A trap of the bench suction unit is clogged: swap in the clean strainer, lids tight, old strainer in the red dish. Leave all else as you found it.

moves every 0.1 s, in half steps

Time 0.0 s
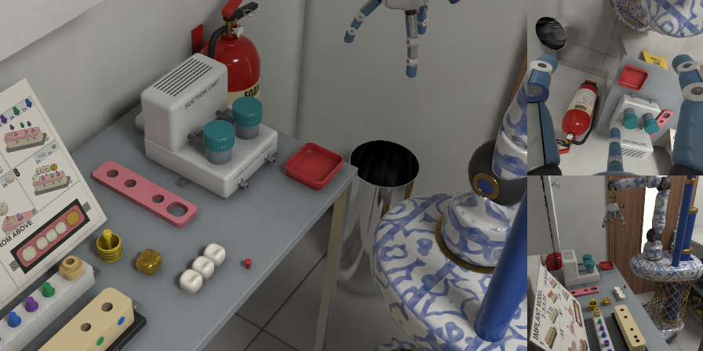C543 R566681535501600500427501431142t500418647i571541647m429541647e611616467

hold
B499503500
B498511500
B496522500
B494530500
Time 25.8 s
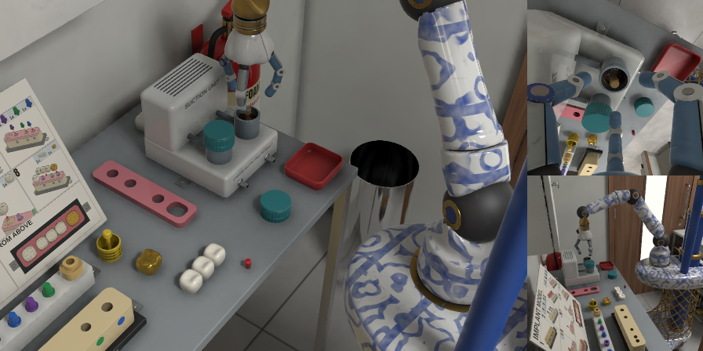C543 R501714539500600499572499431067t500458647i536521646m464521646e566632496

hold
R498502501t500503500i498499501m502499501
R500512500t500509500i493496501m507496501
R499524498t500512499i490494500m510494500
R501530497t500513500i489494500m511494500
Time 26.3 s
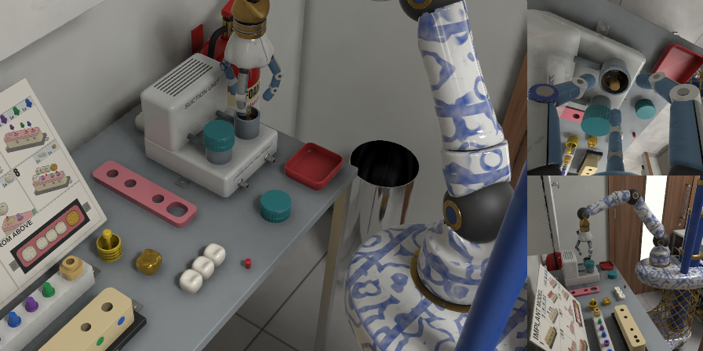C543 R500717539500600500572500431054t500466647i531518647m469518647e566633496

R501528497t500512500i489494500m511493500
R500518500t500512500i489494500m511494500
R500510500t500512500i489494500m511493500
R500506500t500511500i489493500m511494500
Rt500504499i495497498m505497498
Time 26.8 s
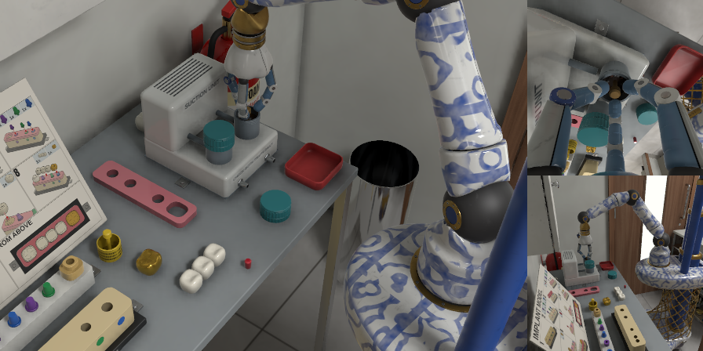C543 R500722539500600500572500431018t500484647i516509647m485509647e566633497

Rt500502499i498499499m502499499
Rt500501499i498499499m502498499
Rt500506498i493496497m508495497
Rt500509496i488493494m512493494
Rt500510496m512493494
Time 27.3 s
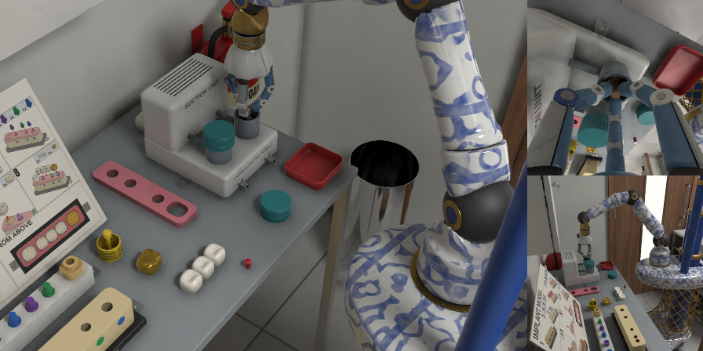C543 R500722539500600500572500431010t500487646i512507646m489506646e566633497

Ri489494494
Rm512493494
Ri488493494m512493493
R500494500
R502474499500504500500
R502450499500508500500
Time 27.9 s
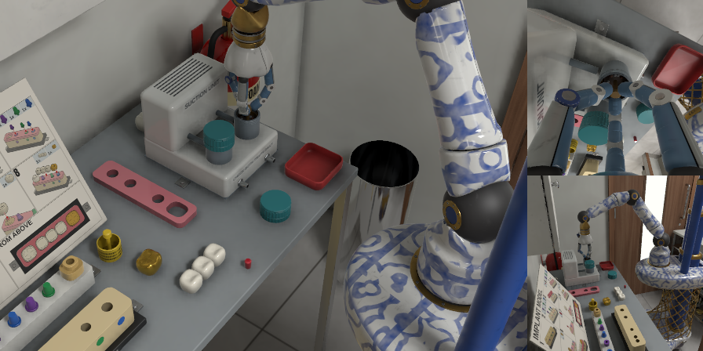C543 R500721539500600500572500431009t500488646i511506646m489506646e566633496

R504426500500512500500i489494494
R513418495500516500500
R546444484500516500500
R578480471500516500500t500510495i488493493
R592510468499518498500
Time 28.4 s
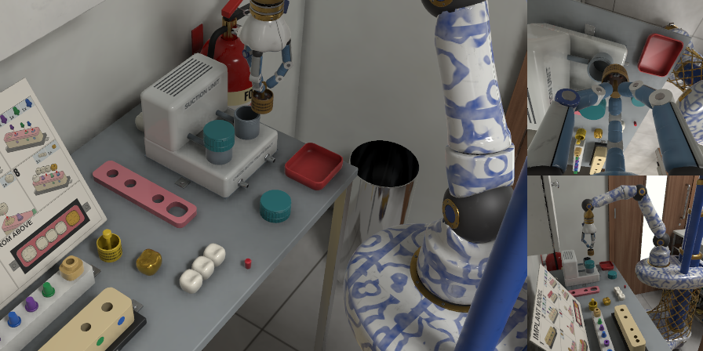C543 R510705536499600501561501421009t500488646i511506646m489506646e574625486

R590528469499518498500
R583544473499516498500
R577556474499516498500
R562566480499516498500
R542568486499516498500
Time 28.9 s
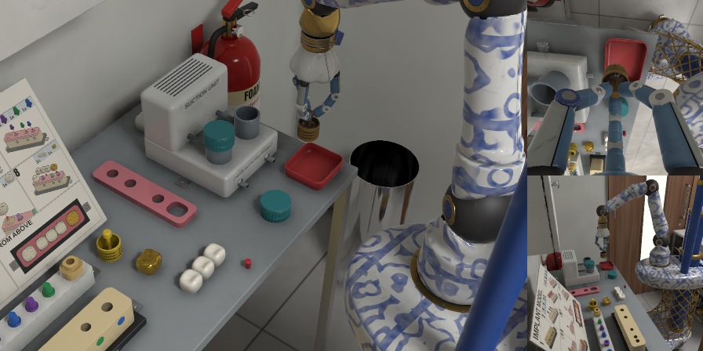C543 R532717529500600500548500412009t500488646i511506646m489506646e582619475

R525562491500512500500
R513548495500508500500
R504526500500504500500
R500508500500502500500
hold
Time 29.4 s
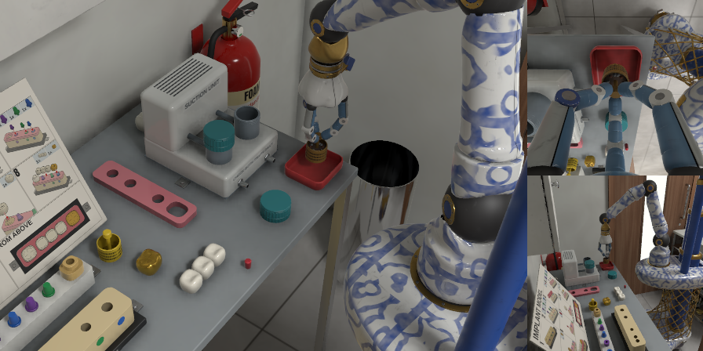C543 R535728527500600500542500409009t500488646i511506646m489506646e581620477

hold
R500518500
R501538502
R501538502
R500528500
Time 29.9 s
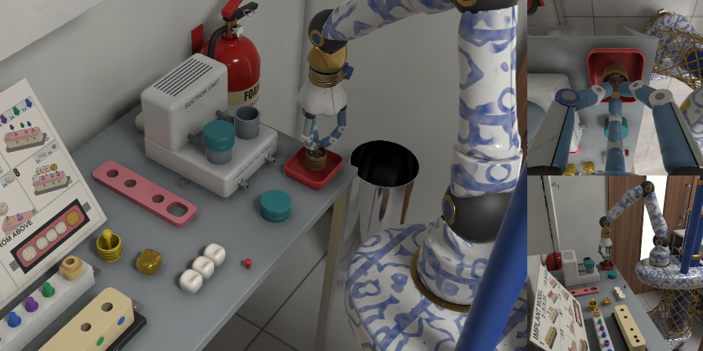C543 R535734527500600500542500409009t500488646i511506646m489506646e580622481

R499514498t500509496i488494494m511493494
hold
hold
R500500500
hold
hold
hold
R500500500
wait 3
Rt500507497i492495496m508495496
R500502500500498500500t500502499i497499499m502498499
